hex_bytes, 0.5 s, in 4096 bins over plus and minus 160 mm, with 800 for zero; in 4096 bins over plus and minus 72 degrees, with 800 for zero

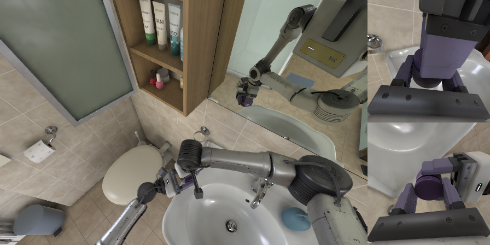R 20 595 201, 0 100 -1, -89 0 -45, 52. L 17 629 202, 94 0 35, 35 0 -94, 55. Base. Head 10 52. Camera 788, 0 79 62, 100 0 0

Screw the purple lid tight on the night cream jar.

7FF7FD80A7FA800E2F8D88008008008008008007D4800800800800800
